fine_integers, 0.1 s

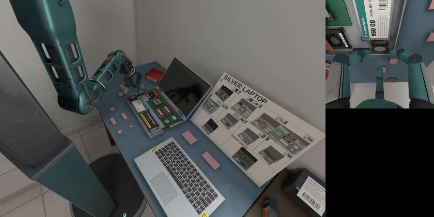R 367 45 852, 13 23 -97, -52 84 13, 55, tips 0 -36 152, 31 18 153, -31 18 152. Base. Camera -140 -401 1419, 63 29 -72, 49 -87 8
36722,4532,85160,-7815,28364,2782,5548,0,-3644,15205,3061,1767,15264,-3146,1816,15242,0,0,0

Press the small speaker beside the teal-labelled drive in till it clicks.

36740,4532,84848,-7764,28406,2724,5590,0,-3655,15203,3105,1773,15273,-3150,1842,15236,10,1,0
